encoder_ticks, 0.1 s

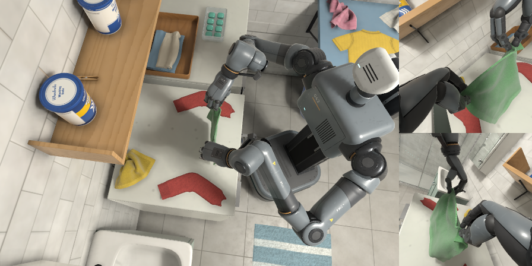R joints 29 55 3 141 70 -98 29, 473 -191 1138, 9 5 -99, 87 48 11, 0, tips 21 42 122, 25 59 125, 6 56 124, -13 51 121. L joints 60 38 -36 114 62 -83 35, 554 -28 1105, -3 -14 -99, -76 64 -7, 0, tips 17 -43 121, 24 -57 124, 6 -57 123, -13 -53 121. Torso joints 637. Base. Camera 692 213 2095, -11 -31 -94, -94 34 0
2380,2675,2087,3647,2846,936,2379,0,21,42,122,25,59,125,6,56,124,-13,51,121,2728,2478,1635,3349,2751,1103,2442,0,17,-43,121,24,-57,124,6,-57,123,-13,-53,121,637,0,0,2048

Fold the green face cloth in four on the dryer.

2358,2675,2091,3664,2836,937,2383,0,21,65,110,23,41,118,6,49,120,-13,51,121,2744,2481,1619,3366,2718,1089,2464,0,21,-67,110,23,-40,117,6,-50,120,-13,-53,121,637,0,0,2048
